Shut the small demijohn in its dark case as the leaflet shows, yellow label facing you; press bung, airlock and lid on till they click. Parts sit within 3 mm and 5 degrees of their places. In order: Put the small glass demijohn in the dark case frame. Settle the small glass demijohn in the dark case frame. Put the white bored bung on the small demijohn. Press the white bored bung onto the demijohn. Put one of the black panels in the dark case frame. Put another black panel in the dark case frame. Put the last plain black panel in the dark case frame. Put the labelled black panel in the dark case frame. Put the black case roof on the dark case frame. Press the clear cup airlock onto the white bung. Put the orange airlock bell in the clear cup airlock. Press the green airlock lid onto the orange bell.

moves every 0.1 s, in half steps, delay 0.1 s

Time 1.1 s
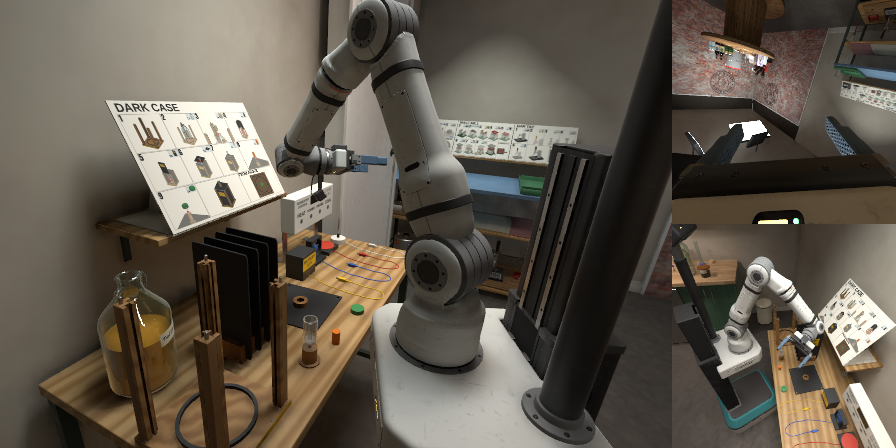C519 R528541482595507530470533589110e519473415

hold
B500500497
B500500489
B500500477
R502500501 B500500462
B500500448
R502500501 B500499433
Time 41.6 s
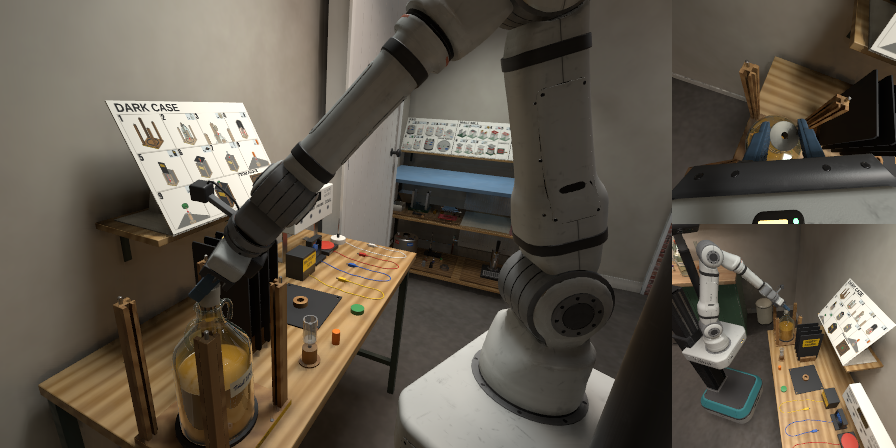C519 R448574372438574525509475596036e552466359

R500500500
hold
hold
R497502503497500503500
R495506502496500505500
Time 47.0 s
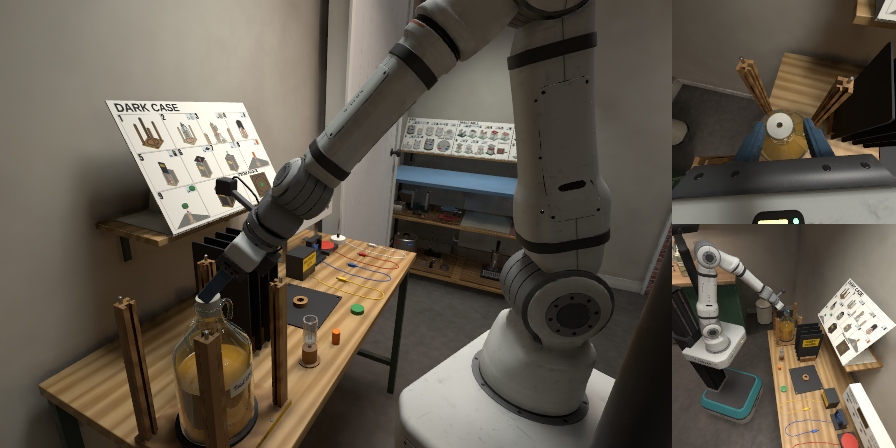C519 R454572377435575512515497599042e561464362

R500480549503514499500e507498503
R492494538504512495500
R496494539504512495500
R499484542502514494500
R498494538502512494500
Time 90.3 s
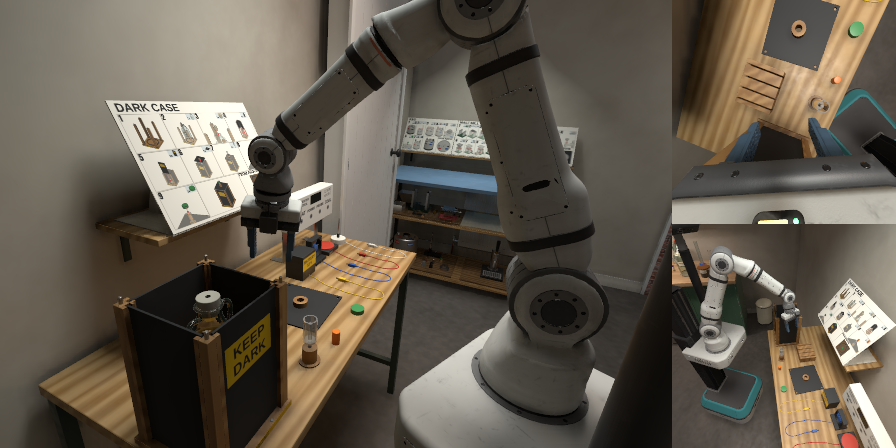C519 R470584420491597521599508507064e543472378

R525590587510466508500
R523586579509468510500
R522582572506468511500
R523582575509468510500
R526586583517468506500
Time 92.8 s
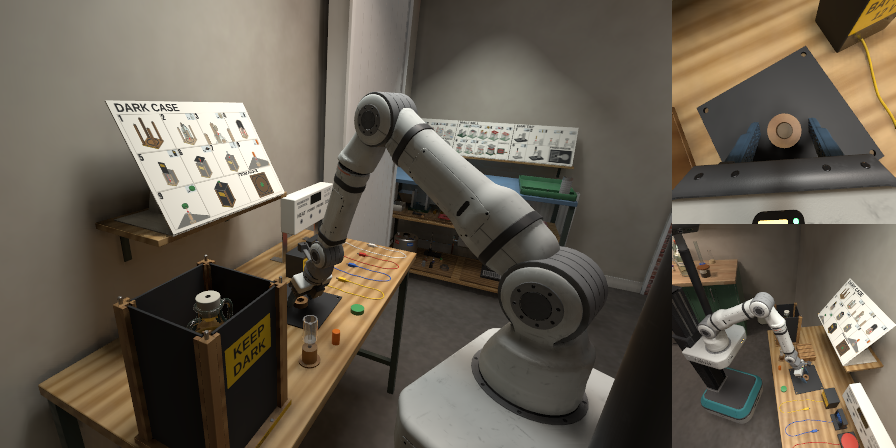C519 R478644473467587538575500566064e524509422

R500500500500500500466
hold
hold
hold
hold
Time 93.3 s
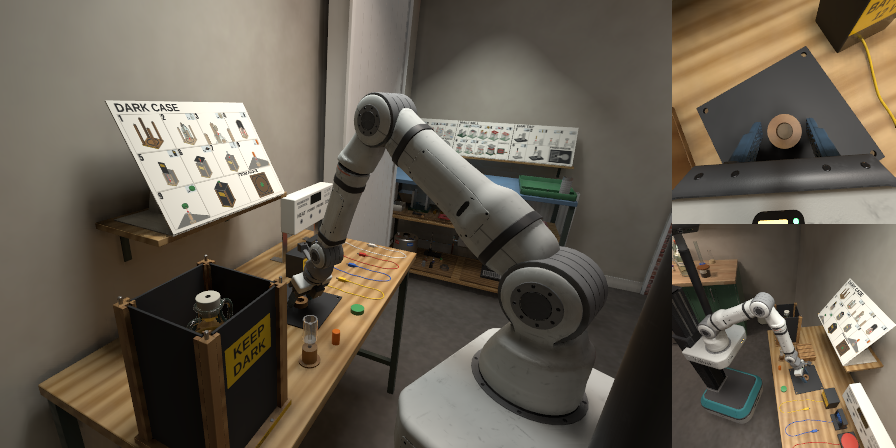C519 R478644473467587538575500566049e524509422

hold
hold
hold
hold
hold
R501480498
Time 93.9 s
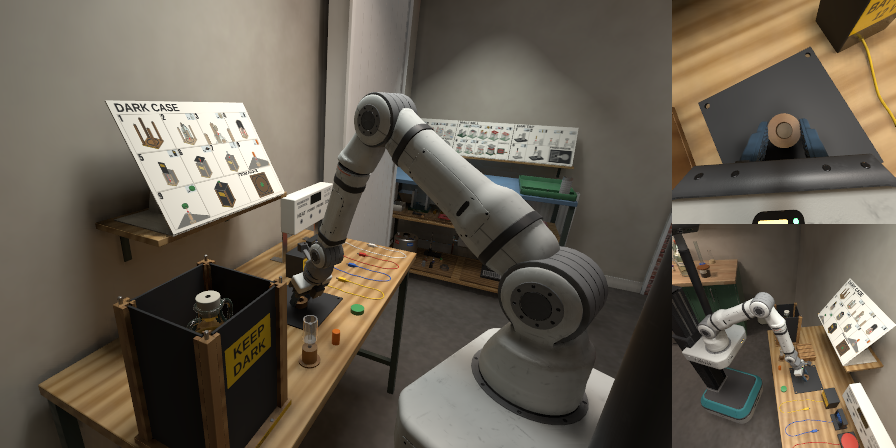C519 R478644473467587538575500567041e524509422

R501456496501498498500
R501424485502494494500
R502402473501488492500
R500388455501480492500
R499382442500474494500
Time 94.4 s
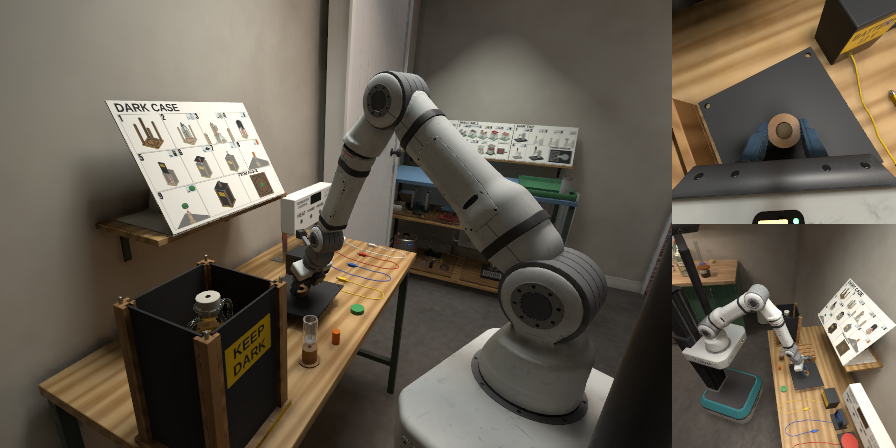C519 R478628469468588536570496571041e531493412

R497382435498472493500
R496382432498472493500
R496388432496470499500
R495394434493468502500
R491394433492466505500
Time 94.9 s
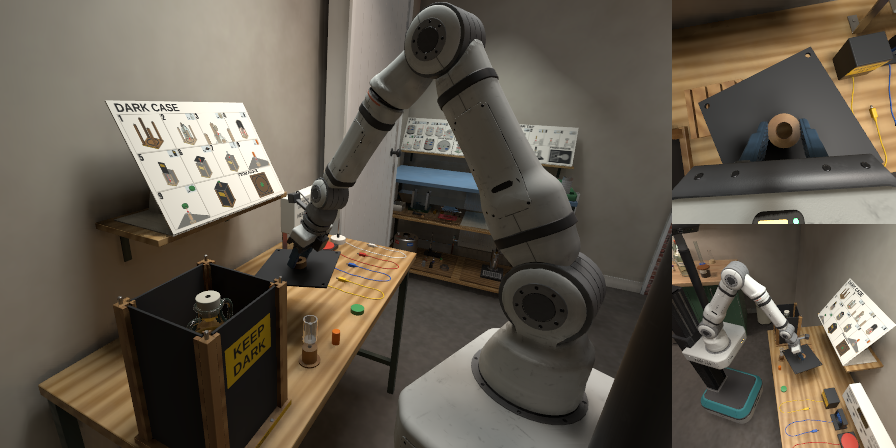C519 R477598452463589526550495587041e546475392

R490390426493464506500
R487392416498460506500
R482398407499458502500
R470414399498456499500
R463428390498454499500
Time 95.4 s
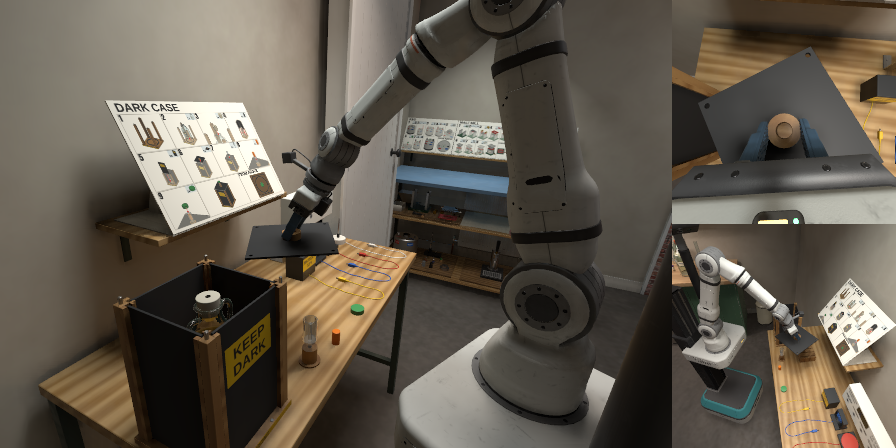C519 R474571431454589509518499598041e561466375

R453450382499450502500
R447472375499448502500
R440488372497446501500
R437496373497446503500
R438498376499448504500
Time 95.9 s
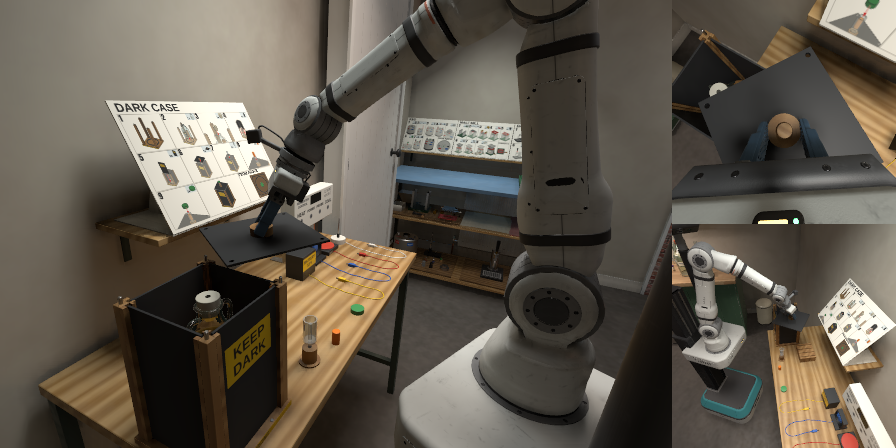C519 R461562399455588487473500596041e560465369

R443498380499452504500
R452506396497458503500
R460516419497466503500
R474526450499480502500
R487532478500492500500
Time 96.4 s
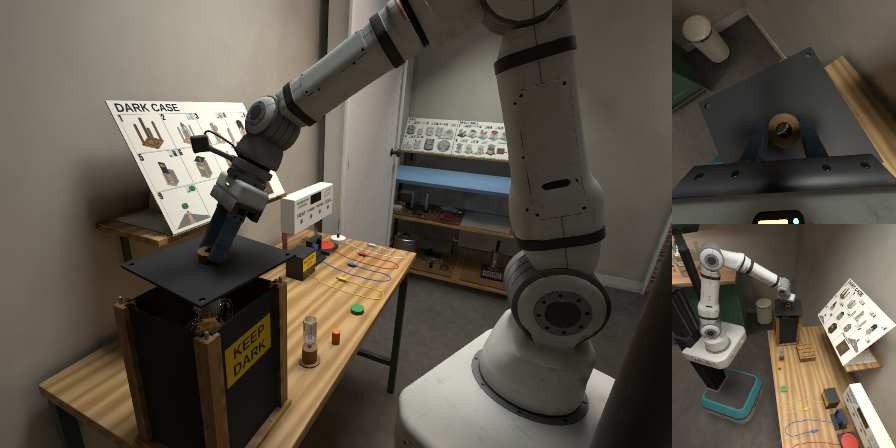C519 R449564373460587470440500580041e550467368

R498524495500498500500
hold
hold
hold
R503504497499494502500
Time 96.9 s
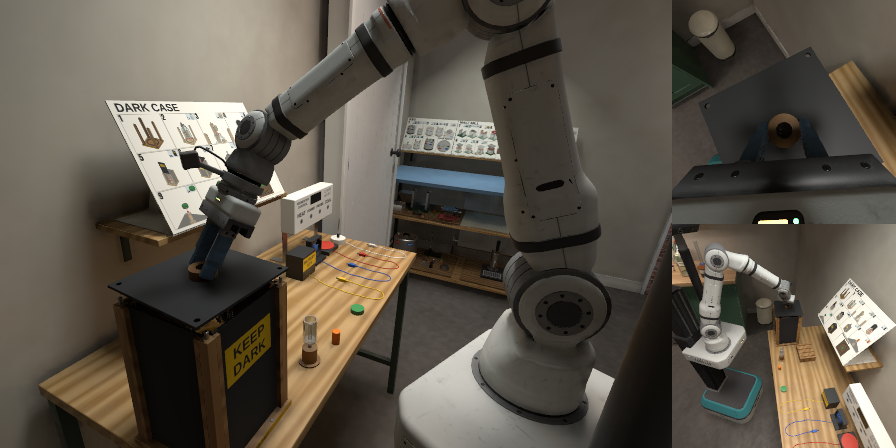C519 R449567371461587469438500579041e548468368

R504510495497488501500
R506518496497490501500
R503520497497494501500
R503522497
R503520499
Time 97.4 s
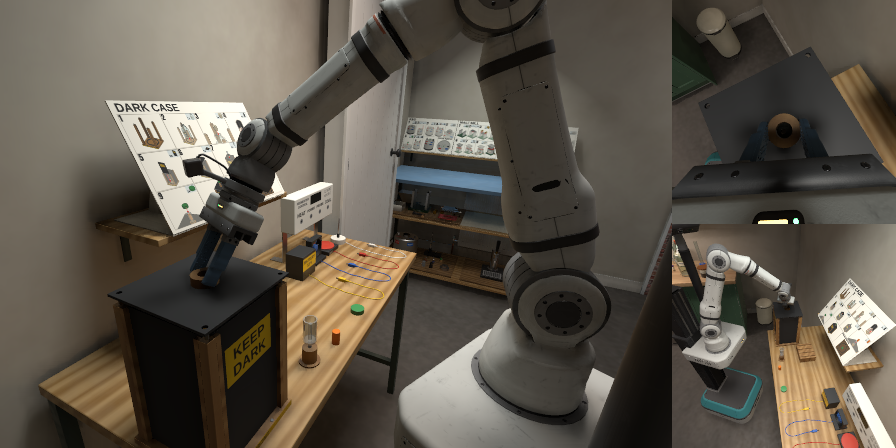C519 R450571370462586465433500574041e546469369

R500512500
hold
hold
R500500500500500500520
hold
hold
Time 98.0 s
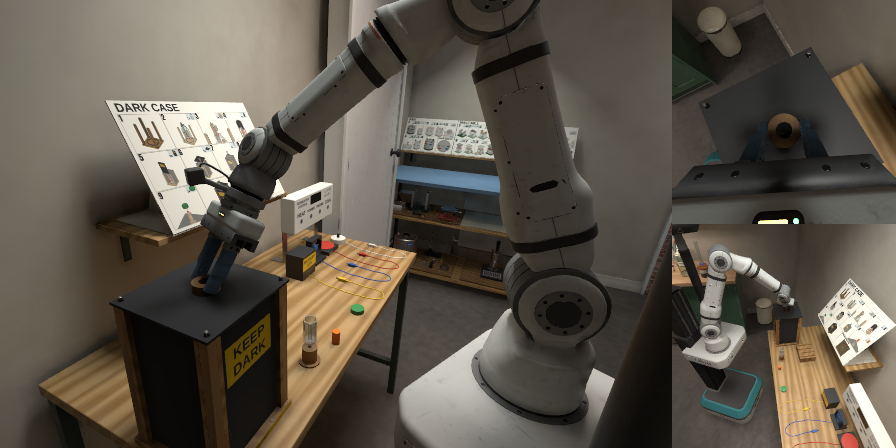C519 R450573370462586465433500574041e545469370

hold
R500500500
hold
hold
hold
R508484507
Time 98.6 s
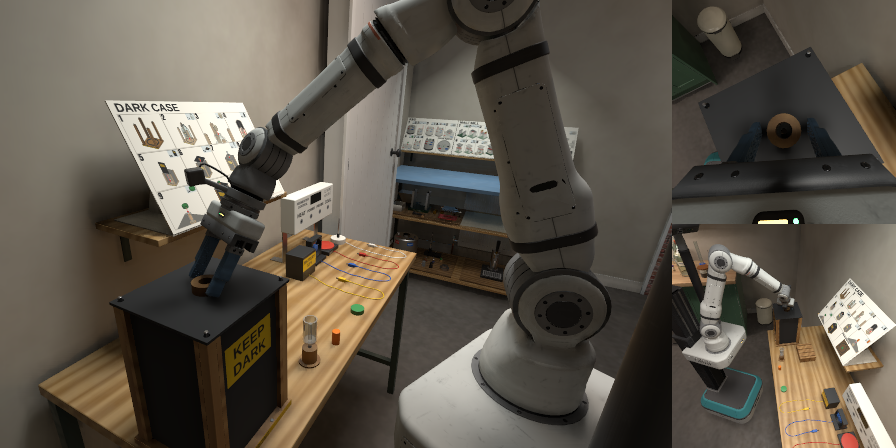C519 R450573370462586465433500574061e545469370

R519470518500504500500
R539466543501518498500
R555474564500534494500
R564484578501546492500
R569494584502552490496
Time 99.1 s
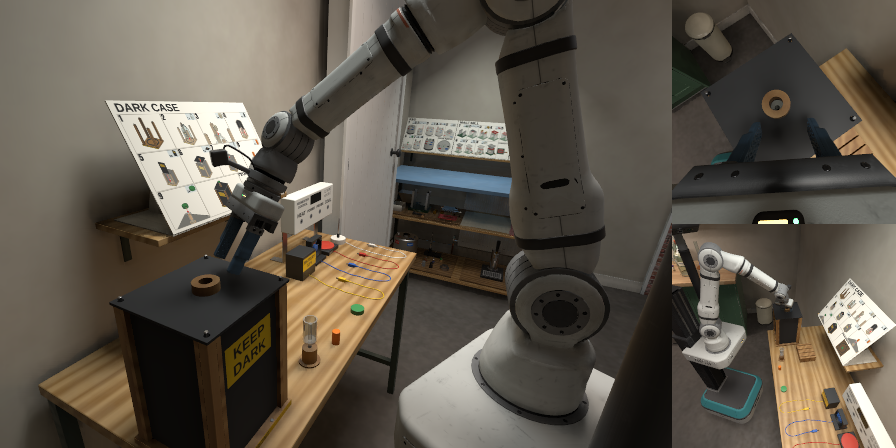C519 R460567383458587474450502587061e557465369

R571512585504554491500
R568530579504556491494
R567556572506556489500
R564576563509556488500
R554588548511554489500
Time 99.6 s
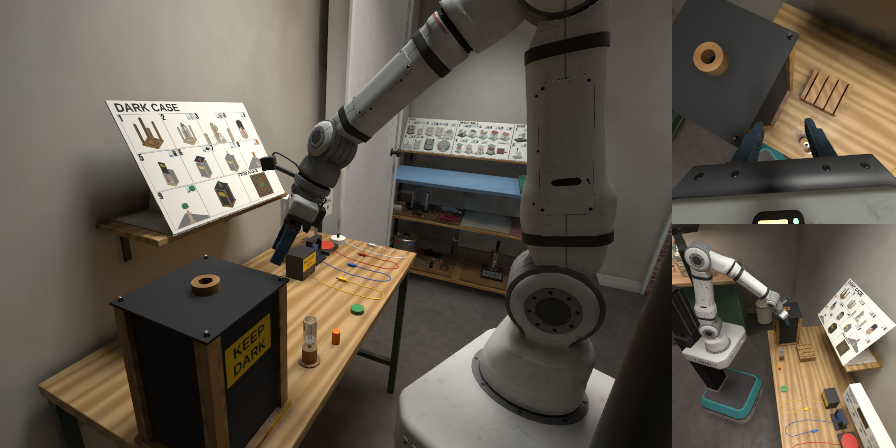C519 R477577402459591498497501600054e564464368

R546592537512550492500
R542596529510546495500
R542604525506544502500
R539598521500540506500
R530576516497530507500
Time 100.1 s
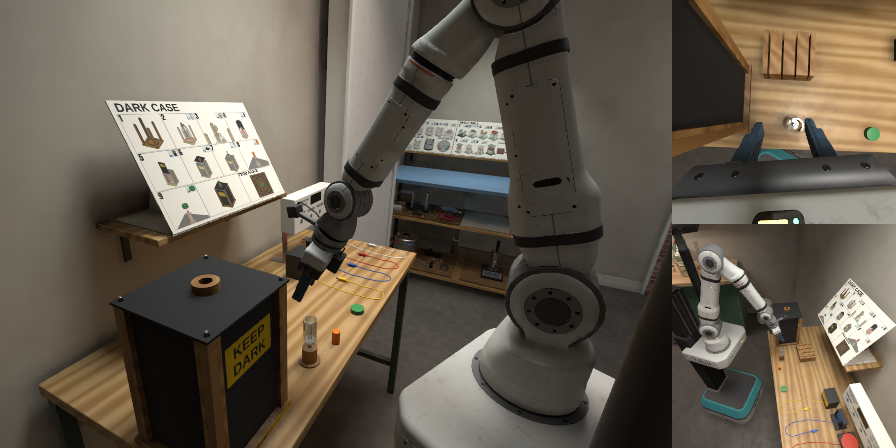C519 R488602410465592519538495592054e551468376

R522556510498520506500
R519546507496514505500
R515542506496514505500
R513532505496512505500
R507516503
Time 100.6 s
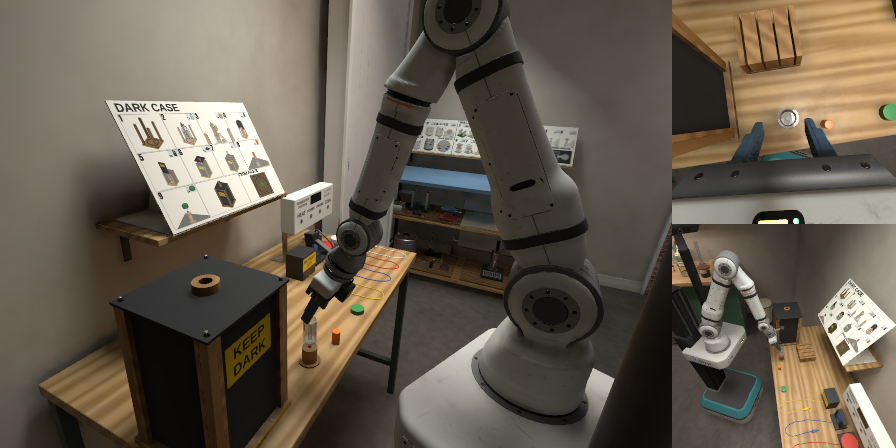C519 R493614412464591522551500586054e542473383

R502504501
R500500500
hold
R499504502
R493518506
R488532510
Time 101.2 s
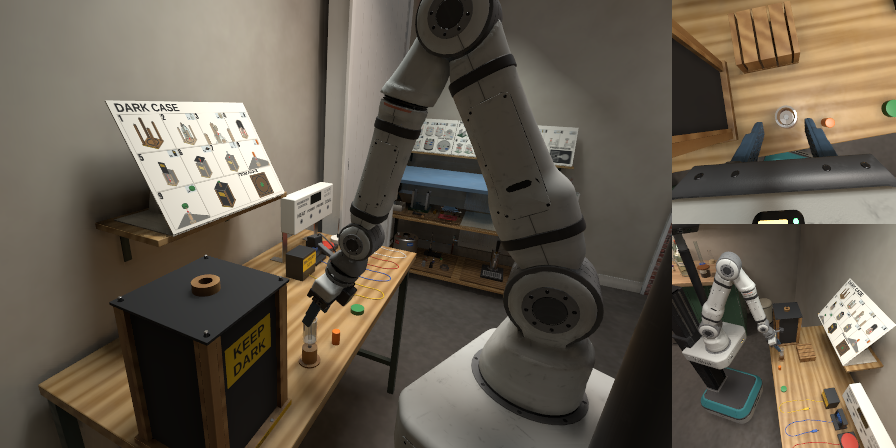C519 R493615413463590522552500586054e539475385

R482540514
R482540514
R487536512
R490526509
R494514504501500498500
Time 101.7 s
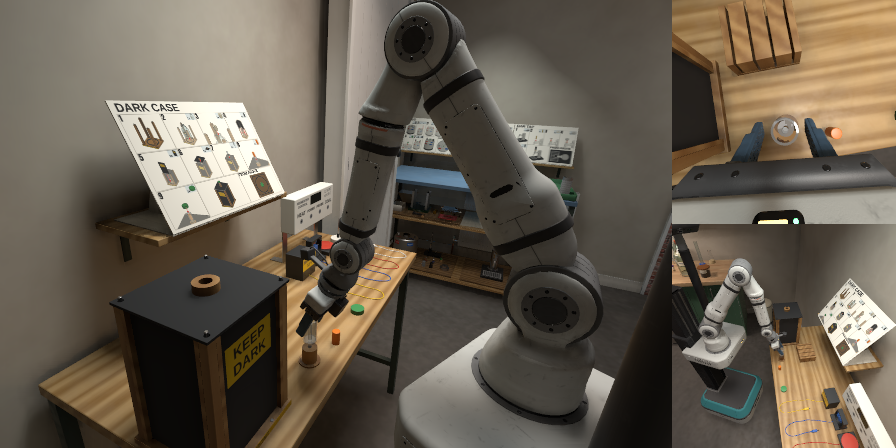C519 R489625416464591522552500586054e530482391

hold
hold
R502498501500500500466
hold
hold
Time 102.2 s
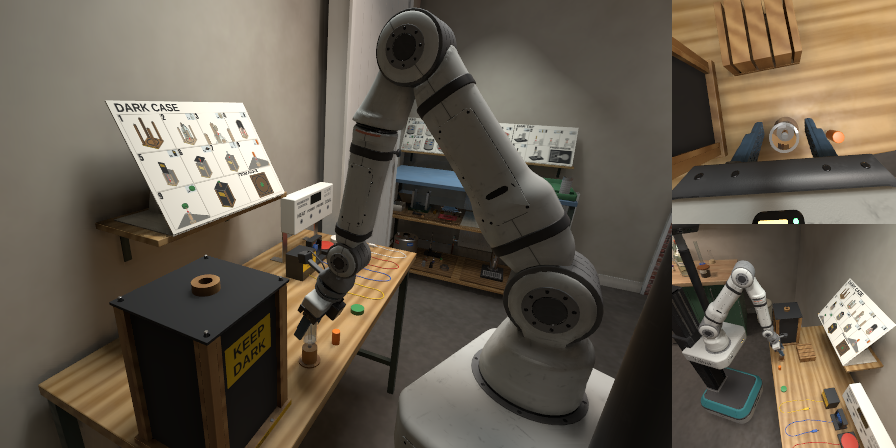C519 R488626416464591522552500586054e529483391

hold
hold
hold
hold
hold
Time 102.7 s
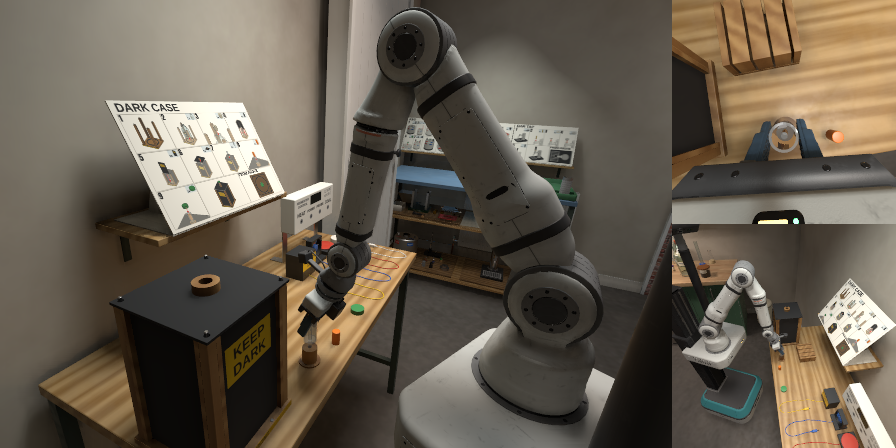C519 R488626416464591522552500586032e529483391

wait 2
R500480500
R500456500
R499432497
R496416494
R487402489500496500500
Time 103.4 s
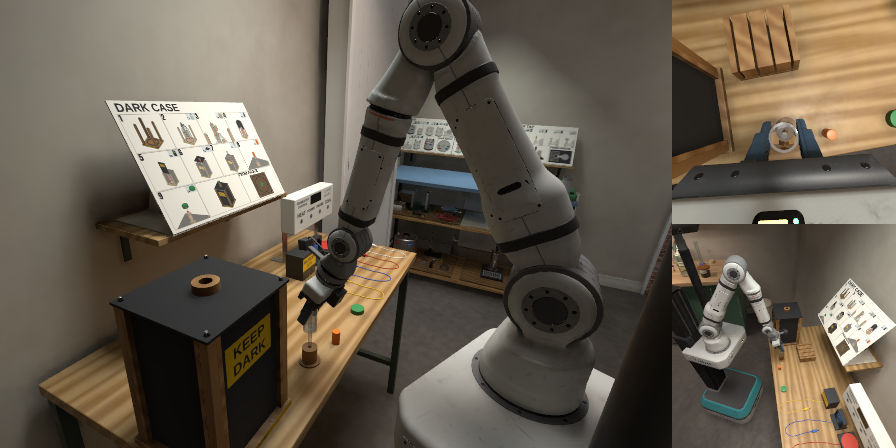C519 R488614416464591522551500586032e540474384

R479392481500492500500
R470386472500490500500
R465382463500488500500
R460380459500486500500
R460380459499486502500
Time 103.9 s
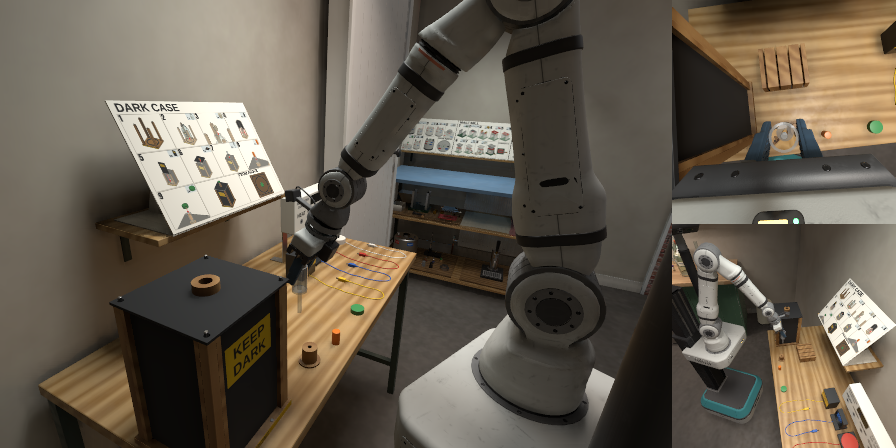C519 R480584408462591519543499590032e562464368

R460382459499486502500
R458382458500486500500
R452386452498484499500
R446394445498482499500
R438408433499480502500
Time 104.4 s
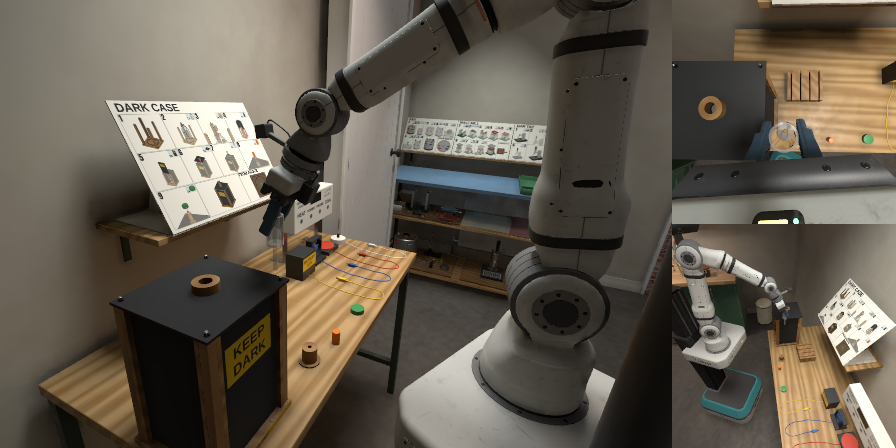C519 R469554396460591513531500595032e573462361

R431422422499478502500
R427444417500476500500
R428468419498478499500
R438502432497482501500
R455528449499486502500
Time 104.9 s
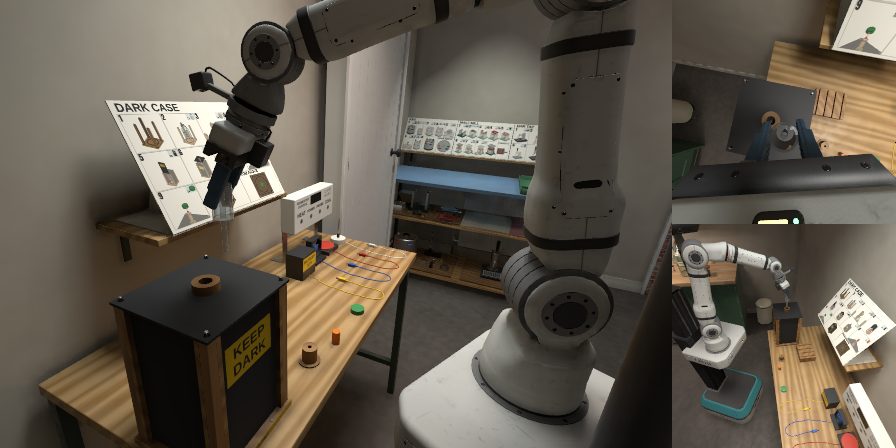C519 R452542376458591505512500599032e565463361

R475538471
R491534490
R499520497
R502508501
hold
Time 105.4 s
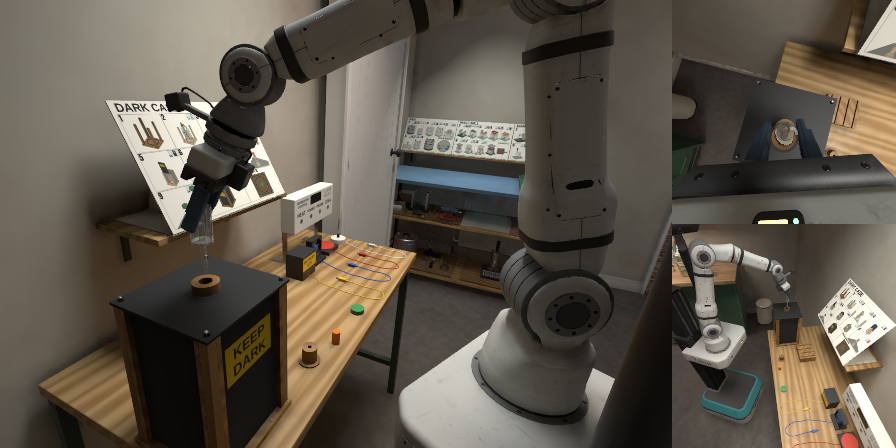C519 R448548372458590504509500600032e561464361

hold
R501512498499500497500
R500526496497500497500
R500536496
R501538498
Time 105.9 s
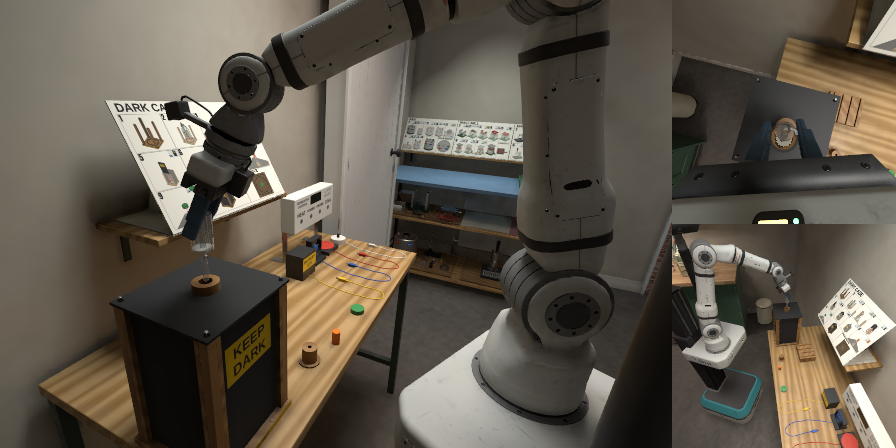C519 R448553371459591503509501600032e559465361

R503540499
R500540500
R500538500
R500532500
R502524501
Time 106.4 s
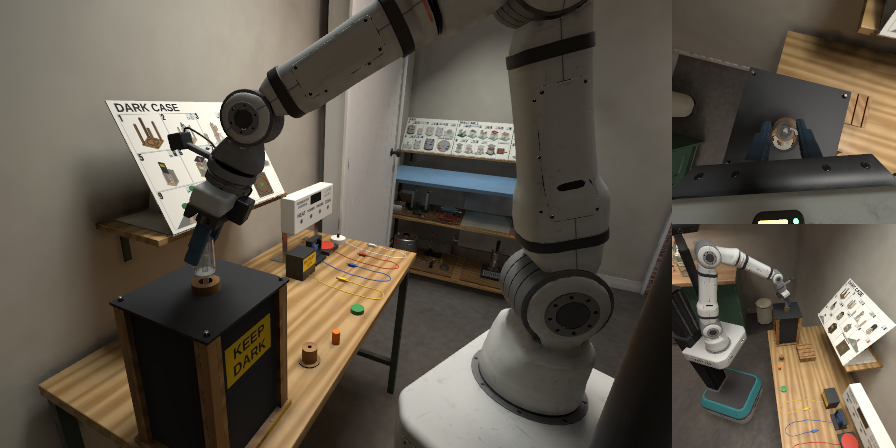C519 R448563371459591503509501600032e555466362

R500520500
R500518500
R500524500
hold
hold
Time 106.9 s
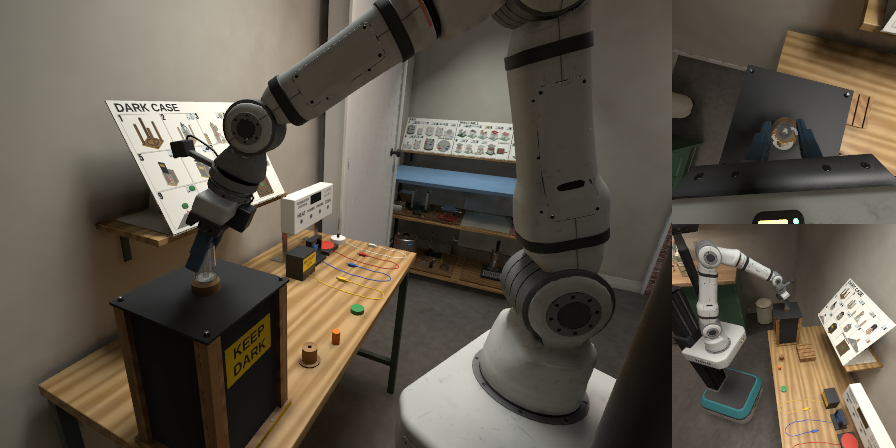C519 R449564371458591503509501600032e554466362

hold
R500516500
R500510500500500496518
hold
R500508500
hold
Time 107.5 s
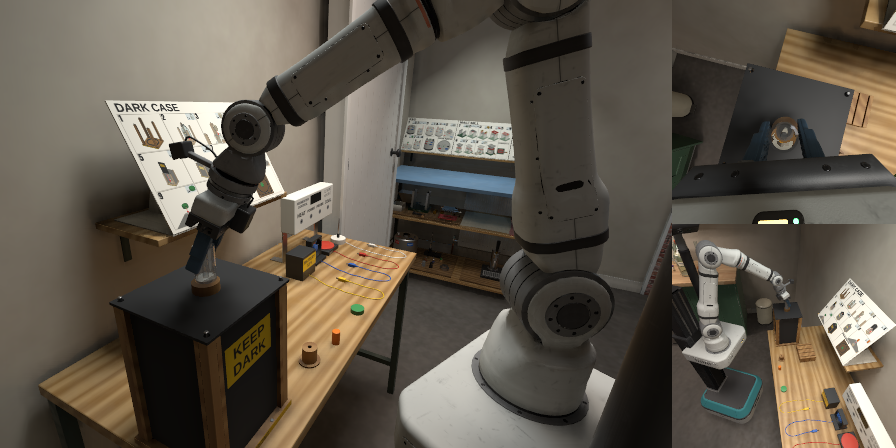C519 R449565371459591503509500600044e553466362

hold
hold
hold
hold
R509480499
R519460501
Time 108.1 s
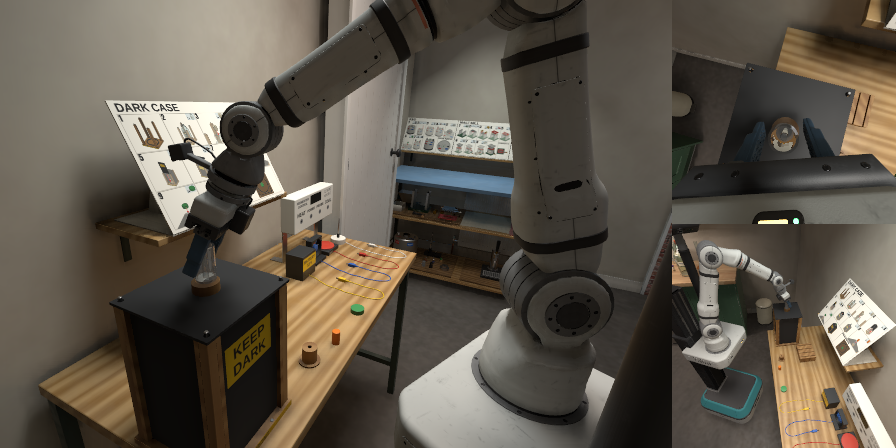C519 R449565371460591503509501600050e554466362

R538446508500502500500
R552448522500506500500
R567478549500514500500
R579516575500520500495
R578550587500524500500
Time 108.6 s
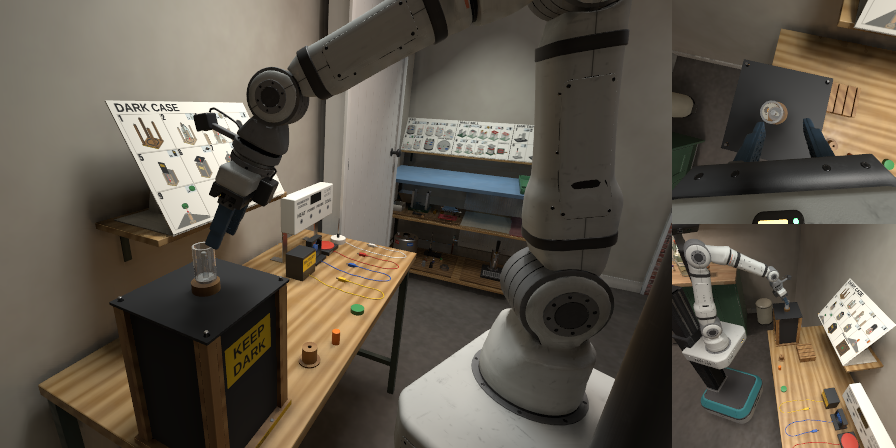C519 R461555379459591506516501599050e570463361

R572570587500526500493
R566584585500526500500
R565590582500526500500
R563596577503524499500
R558600571503524499500
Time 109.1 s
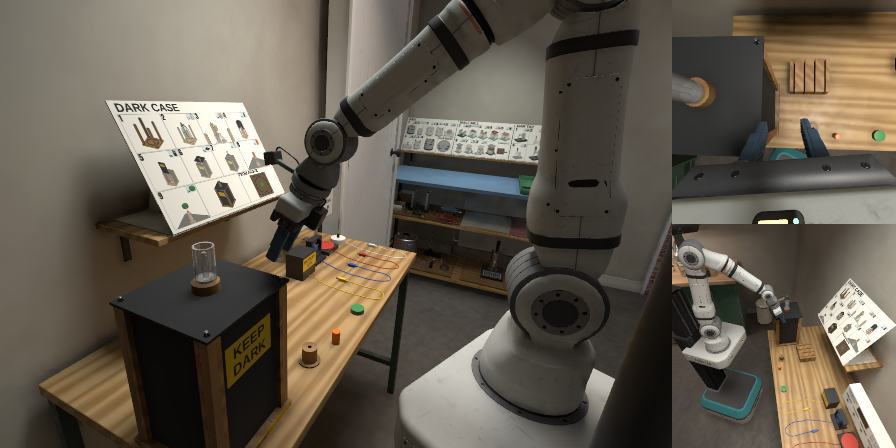C519 R479575401461591514537502593043e568463365

R554606566502522501500
R551604558502520501500
R537578542501516498500
R523548524501510498500
R515530516502506501500
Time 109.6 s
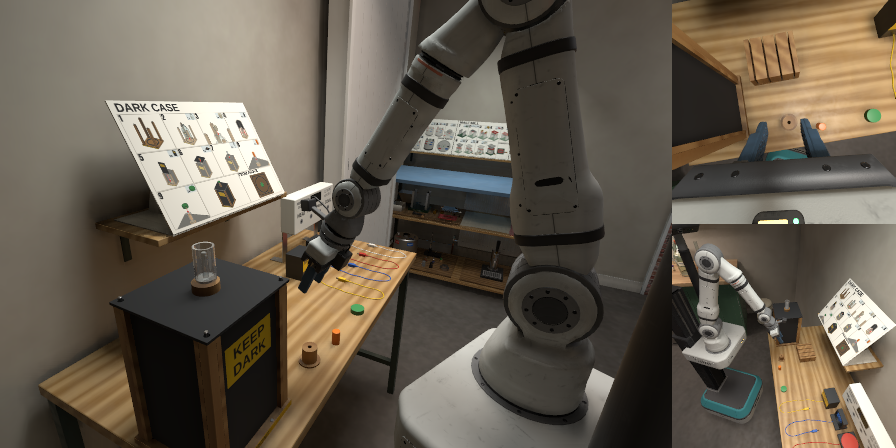C519 R490598414465591521552501585043e555467375

R515520512
R508510507500502500500
hold
hold
hold
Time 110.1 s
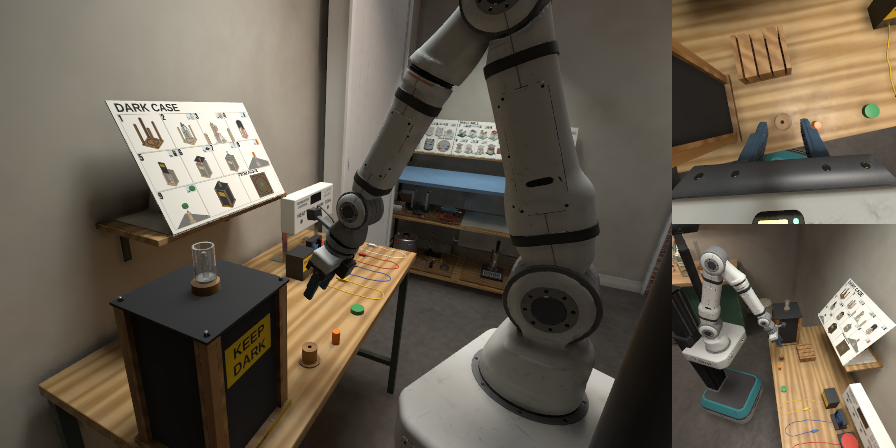C519 R492601416465591523554500584043e553468377

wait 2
R510516508500504500500
R520534516500506500500
R531554527501510498500
R538568534500514500500
R544576536500516500500
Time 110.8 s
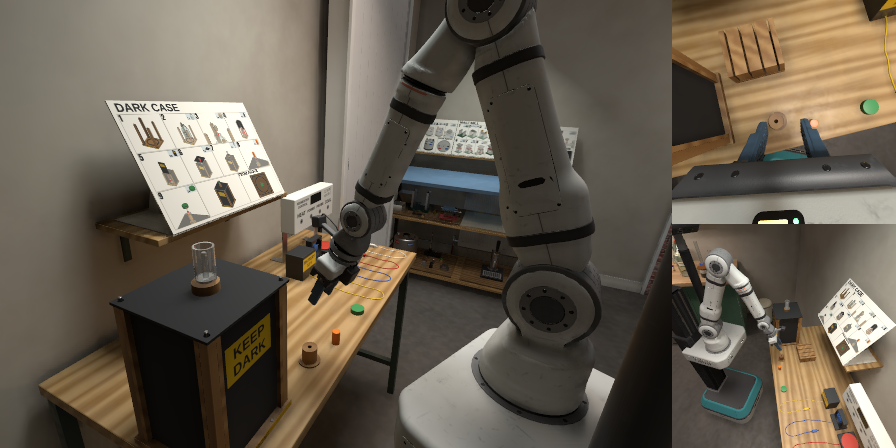C519 R497609420467591525559499581043e546472385

R544576536499516502500
R540566530499514502500
R534554524502512501500
R524540516502508501500
R515528510500506500500
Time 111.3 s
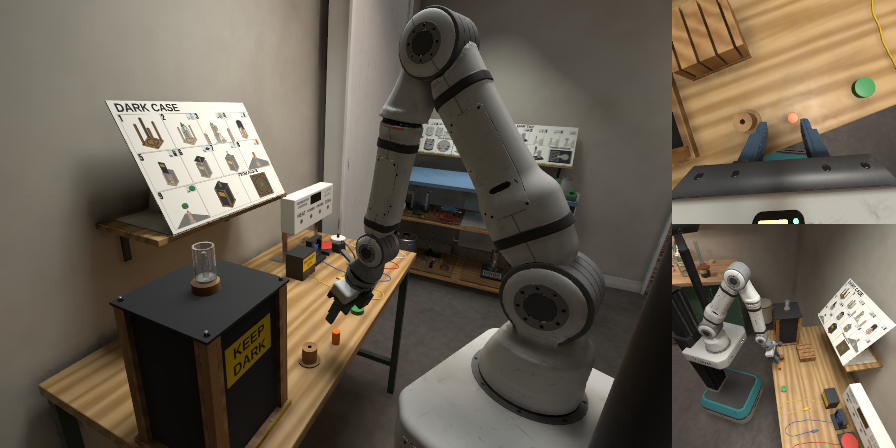C519 R507627428469591529568500573043e537482401

R509514505
hold
hold
hold
R495512507
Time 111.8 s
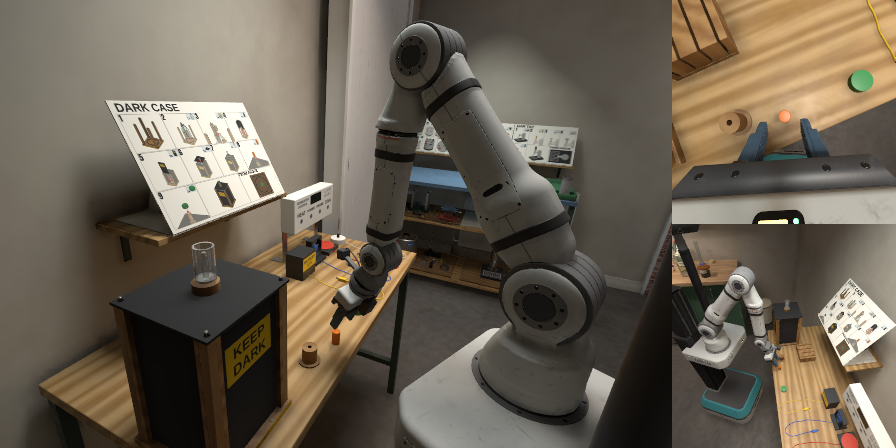C519 R508629429470591529570500572043e536484403

R489528511
R485538516
R484540515502498501500
R486534514
R489528511
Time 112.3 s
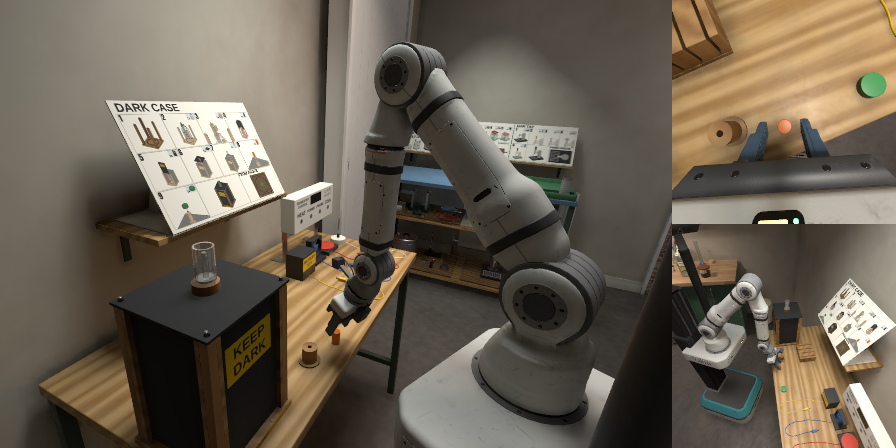C519 R505638433469591529569500572043e530492409

R495516507
hold
hold
R500498500500500500466
hold
hold
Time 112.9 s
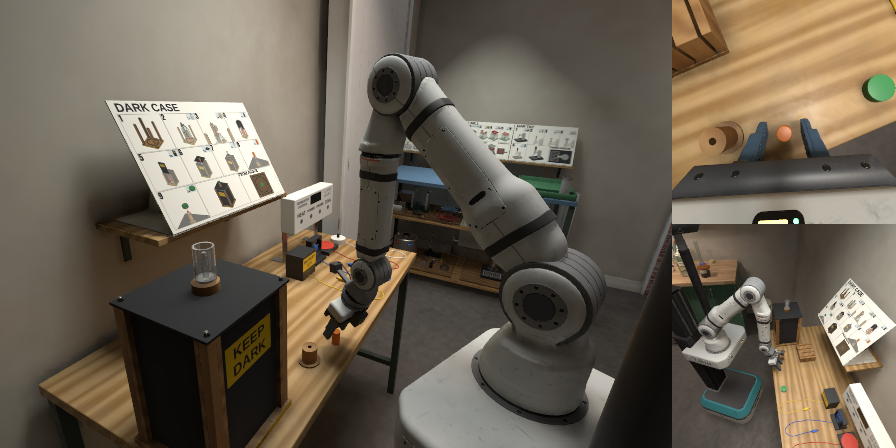C519 R504640434469591529569500572043e529494411

hold
hold
hold
hold
hold
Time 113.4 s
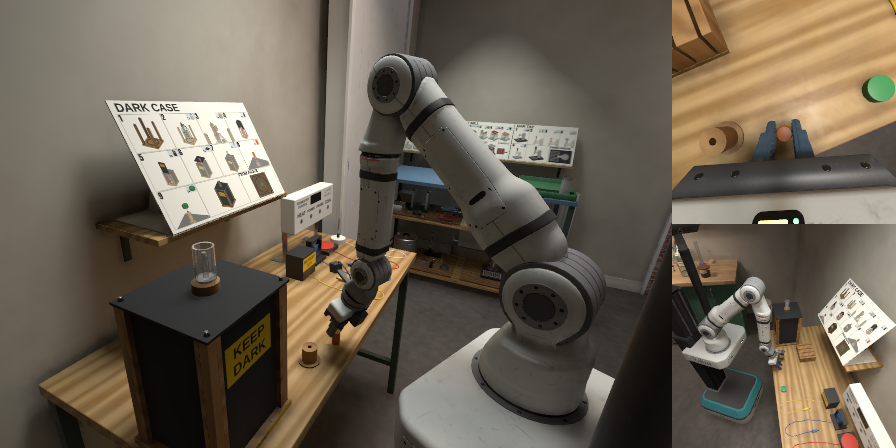C519 R504640434469591529569500572020e529494411

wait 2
R500480500
R497456497
R490426486500496500500
R478406474500490500500
R465392463501486498500
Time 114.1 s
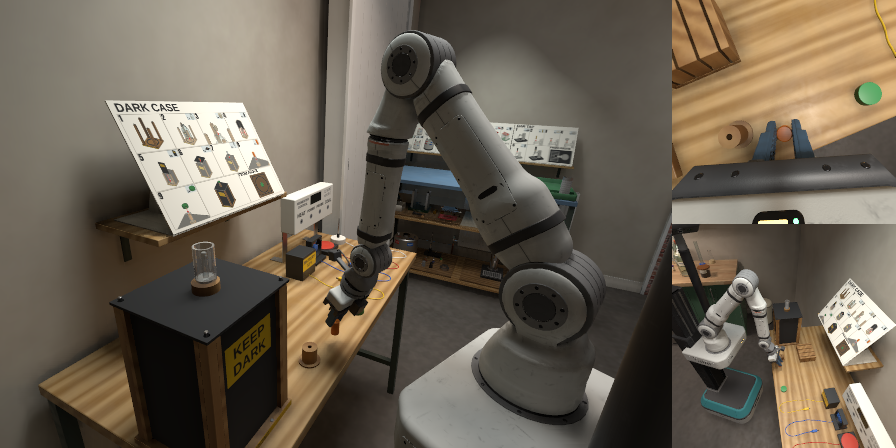C519 R502626431468590529567500574020e536483400

R458386454501484498500
R451384449500482500500
R448386446499480502500
R447388443498480499500
R446388441498480499500
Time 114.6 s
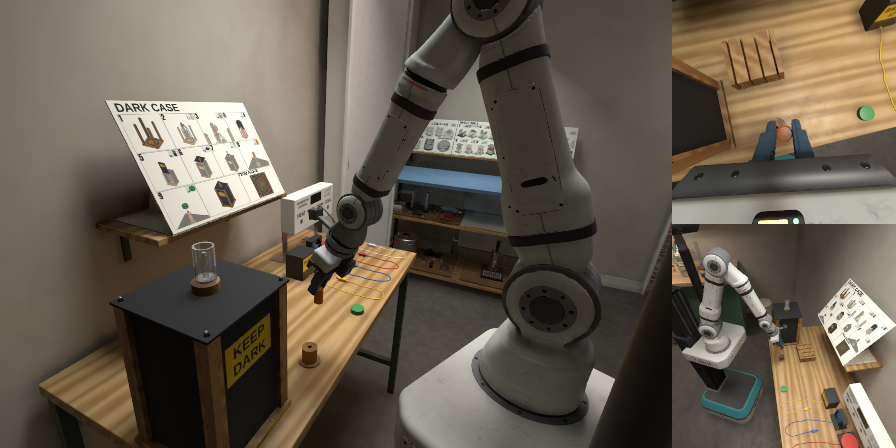C519 R490597418464591523554500584020e555467376

R442388439500480500500
R442390439500480500500
R440392439500478500500
R438394438497478501500
R437398435497478501500
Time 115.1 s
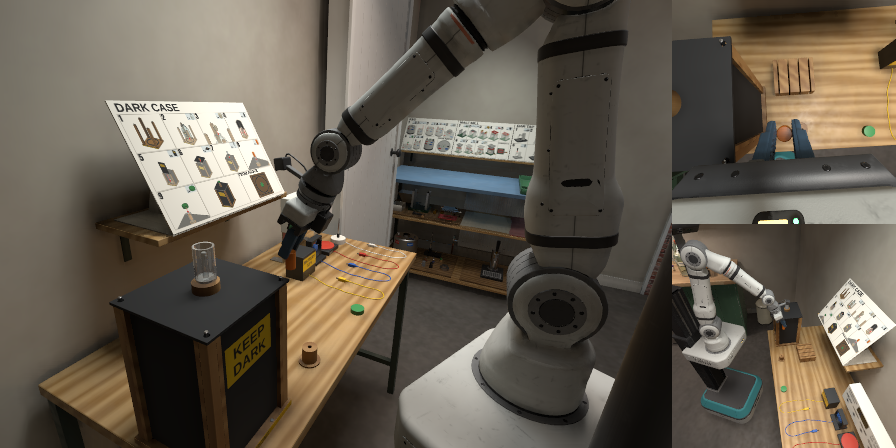C519 R475568402461591516537499593020e570463363

R436400433500478500500
R434400432500480500500
R434402432500480500500
R431418429497480501500
R430442426497480501500
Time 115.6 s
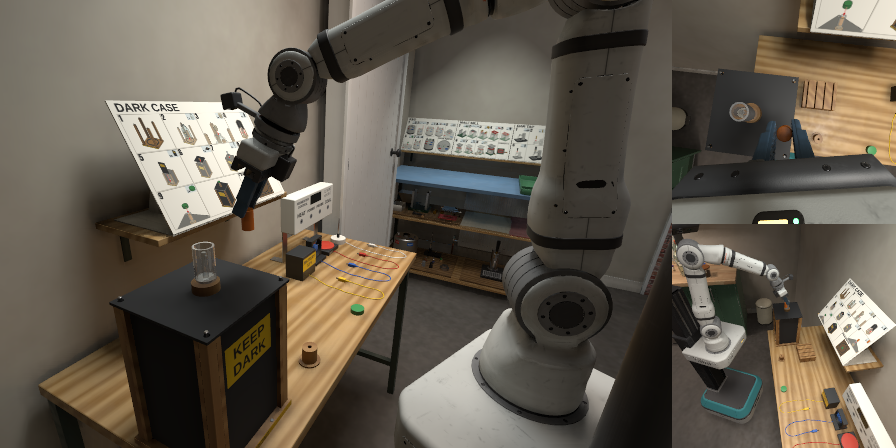C519 R459543384459591509520499598020e570463361

R436480433500482500500
R448512446500486500500
R469530469
R487532489
R499520497499498502500
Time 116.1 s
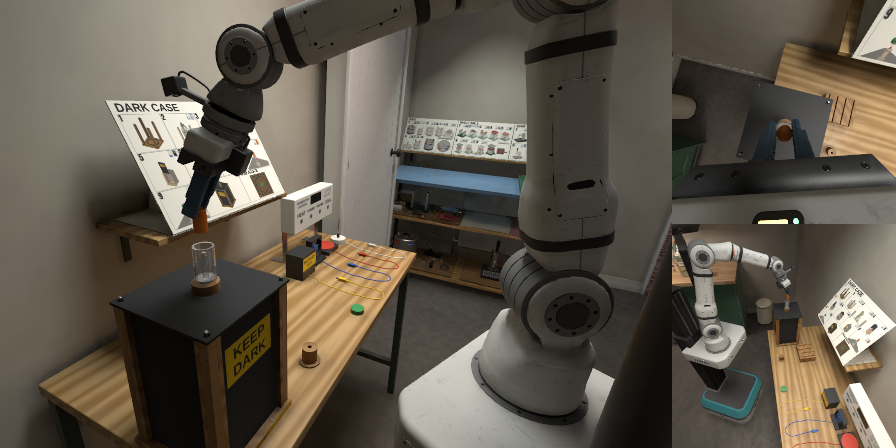C519 R448545372458591504510500599020e561464361

hold
hold
hold
R504510500499500504500
R508520497500500506500
R505530498
